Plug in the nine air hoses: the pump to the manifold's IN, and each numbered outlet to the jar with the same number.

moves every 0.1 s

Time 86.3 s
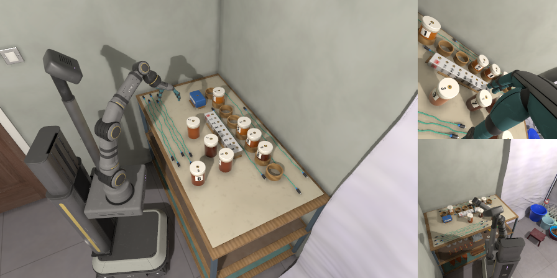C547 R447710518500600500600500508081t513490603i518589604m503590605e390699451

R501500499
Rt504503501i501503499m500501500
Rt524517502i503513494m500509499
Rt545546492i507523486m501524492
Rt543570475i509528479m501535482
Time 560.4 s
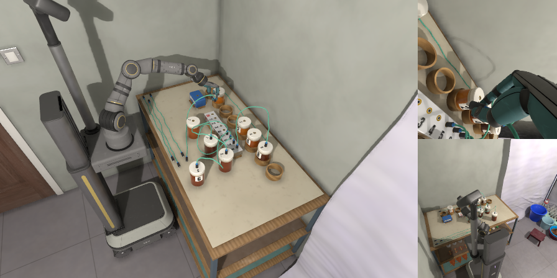C547 R510737550519589460596491526002t518528605i513548606m505538552e403680535

R537526459487501499500
R529540467490500499500
R519553478493500499500
R511560487496500499500
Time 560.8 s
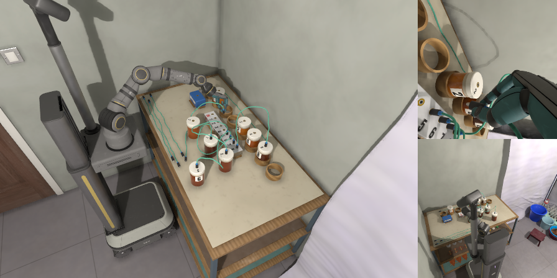C547 R521749537520583448596494526002t518528605i513548606m505538552e413689536

R505557494
R501549498
R500536499t497523490i505474487
R500526499t496517494i504480492
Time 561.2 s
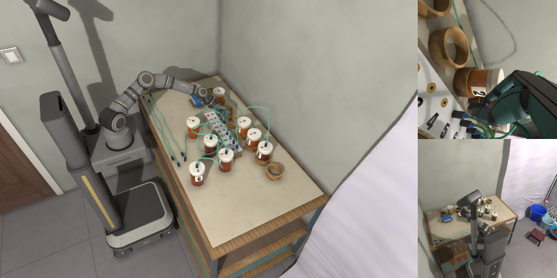C547 R522766536520582446596494526002t518528605i513548606m505538552e416699540

R500514500t495512496i503485495
R500507499t496513495
Ri503484494
hold
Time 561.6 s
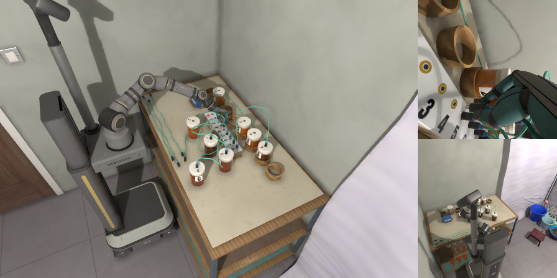C547 R522770536520582446596494526003t513528604i515548607m505538552e417701541

Rt501514496
hold
R500499500
Rt503516495i501486495
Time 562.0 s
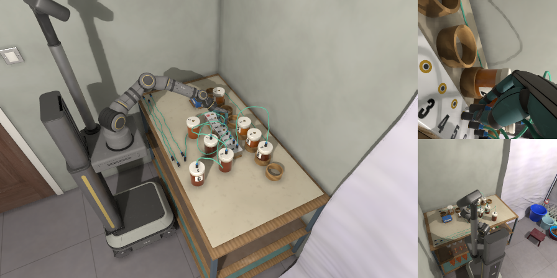C547 R522770536520582446596494526004t513527605i515547606m505538552e417701541

R499499500
hold
hold
hold
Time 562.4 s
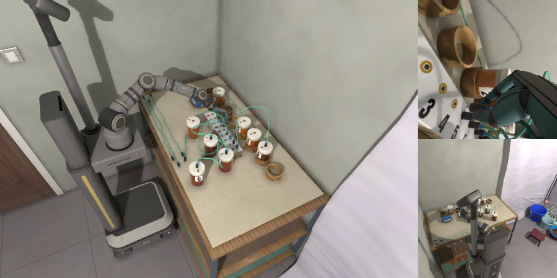C547 R522770536520582446596494526003t514527605i513548607m505538552e416701541

hold
hold
hold
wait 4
Rt502515495
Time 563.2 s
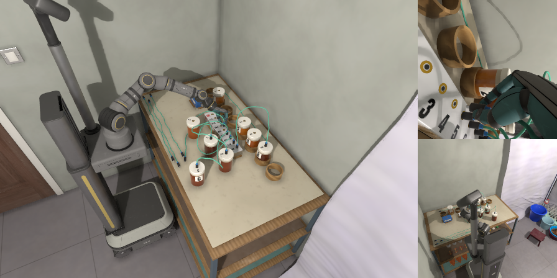C547 R522770536520582446596494526003t514527605i513548607m505538552e416701541

hold
hold
hold
hold
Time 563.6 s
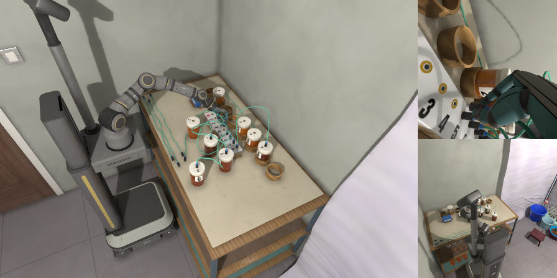C547 R522770536520582446596494526003t516527605i513548607m505538552e416701541

hold
hold
hold
hold
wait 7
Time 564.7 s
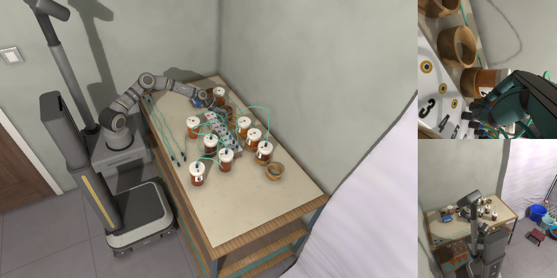C547 R522770536520582446596494526003t516527605i513548607m505538552e416701541

hold
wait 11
Rt499515495
hold
hold
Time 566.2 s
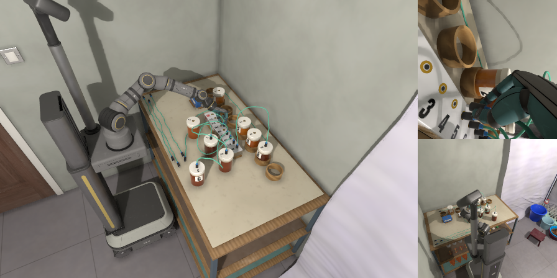C547 R522770536520582446596494526003t516527605i513548607m505538552e416701541

hold
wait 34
R501501500499500502500
R502504500498500503500
R503508500497500505500
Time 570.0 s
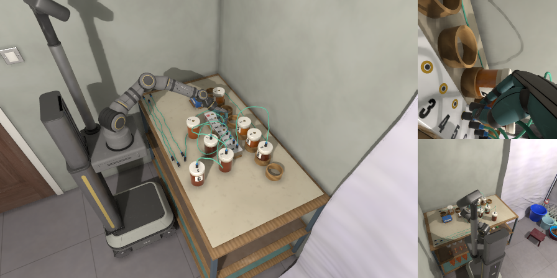C547 R522771536519582445596495526003t516527605i513548607m505538552e417702540

R503511499498500505500
R502511500498500504500
R501509500
R500508500
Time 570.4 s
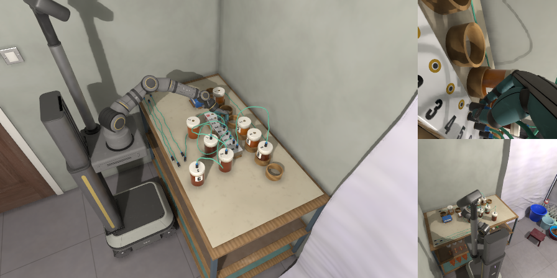C547 R523774536515581443596501526003t516527605i513548607m505538552e420704539

R500506499
R500505499
R500504499t498515495
R500504499
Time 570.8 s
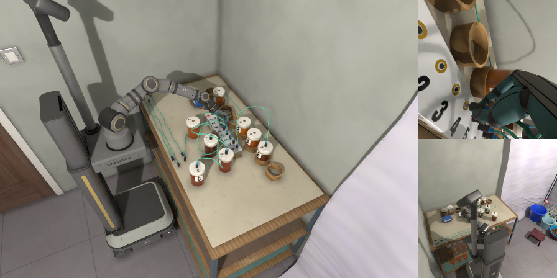C547 R523776536515581443596501526003t515527605i513548607m505538552e420706539

R500503499
hold
Rt500517494i503482493
Rt501519493i504479492
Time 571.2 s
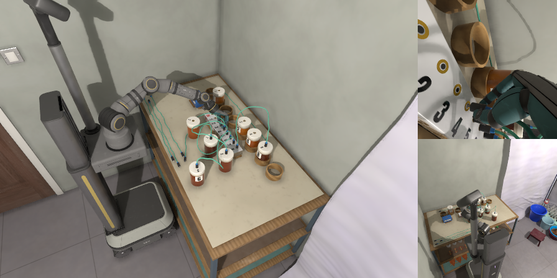C547 R523777536515581443596501526003t514528605i513548607m505538552e420706539

Rt501522491i504477490
Rt502524490i505475489
Rt503530486i506469484
R500502499500500499500t504533483i507466480
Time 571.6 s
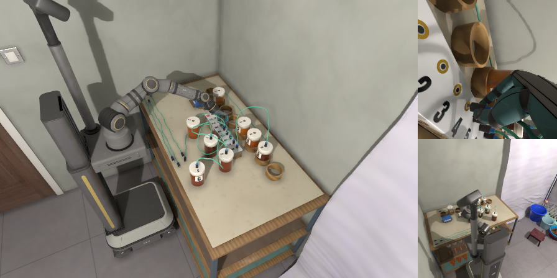C547 R523777536515581443596501526002t514528604i513548607m505538552e420706539

R499502499500500498500t504533482i508465479
R499503499500500497500
R498505499500500497500
R499508499
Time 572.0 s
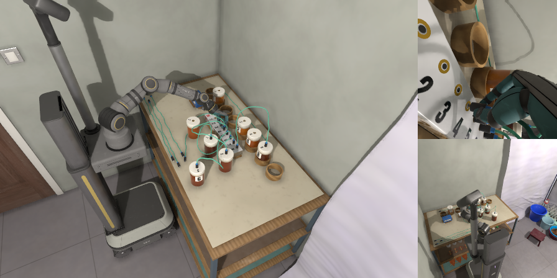C547 R522777536518580443596498527002t515529604i513548607m505538552e419707541

R499510498
R499510499
R499510499
hold
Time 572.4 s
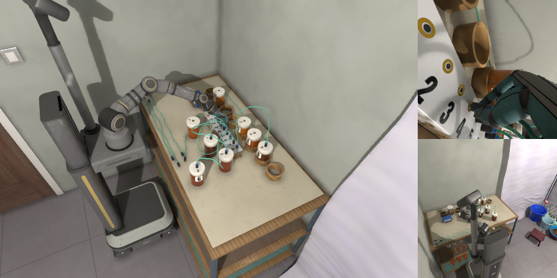C547 R522778536519580443596496527001t514530604i513549607m505538552e419708541

hold
hold
hold
R500505498
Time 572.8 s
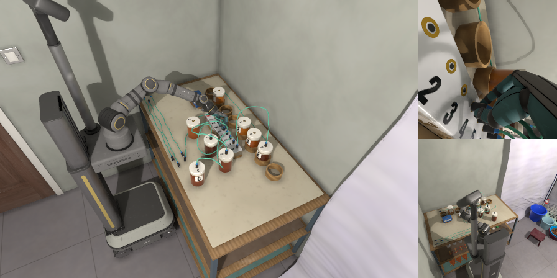C547 R522779536519580443596496527001t514530604i513549607m505538552e419708541

hold
R500504499
R500502499
R500500499
R500499499
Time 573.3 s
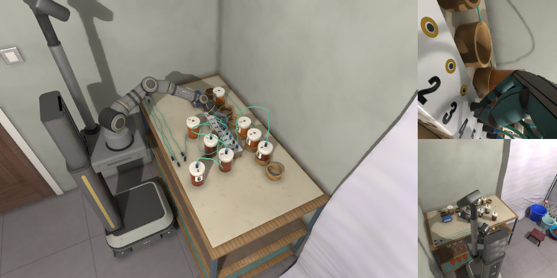C547 R522779536518580443596497526001t514530604i513549607m505538552e419708541

hold
hold
Rt504526488i506470485
Rt503518493i504477490
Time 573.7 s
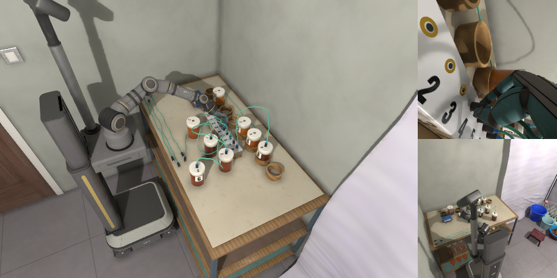C547 R522779536518580443596497526002t515529604i513549607m505538552e419708541

Rt501510497i502488496
Rt499500500i499500500
R500501500t499500500i499501500
Rt500499500i500501500
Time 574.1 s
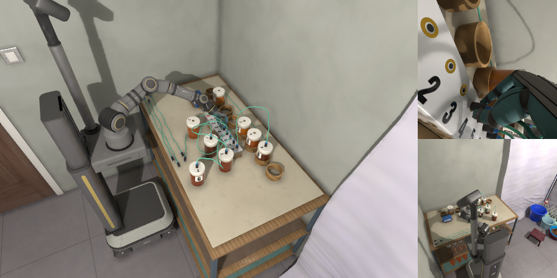C547 R522779536518580443596497526005t515528605i513551607m505538552e419708541

R500499501t500499499i500501499
R499496504t500498499i500502499
R497491509t499492499i499509498m500499504
R496485514t499491500i500510498m500499503
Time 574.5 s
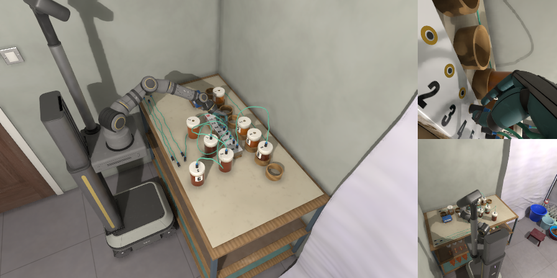C547 R521777538518580443596497527011t514523604i512555606m505537554e418707542

R493476518t499494501i500506499m500499506
R490465521t499499501i500501500m500500503
R486455519m500500505
R484447512m500500504
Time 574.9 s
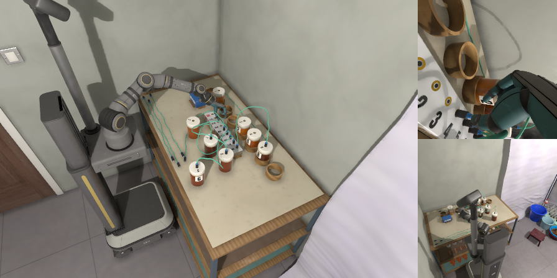C547 R518765545518580443596497527015t513520605i513559605m505537559e414702543

R485448506m500500504
R487453503i500499500m500500502
R490467501m500500502
R495481500m500500501
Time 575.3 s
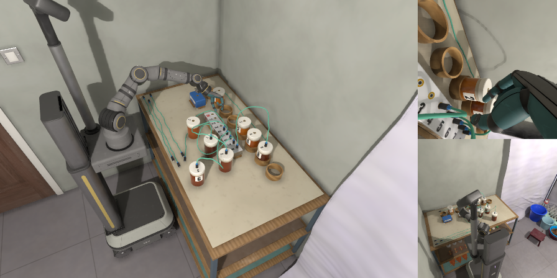C547 R513750546518580443596497527015t513520605i513559605m505537562e408691541

hold
hold
hold
hold
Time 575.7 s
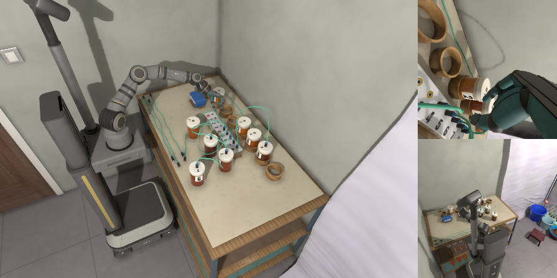C547 R513750546518580443596497527015t513520605i513558605m505537562e408690541

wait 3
R500500499
hold
hold
R501500499
hold
R499499499
R493492501
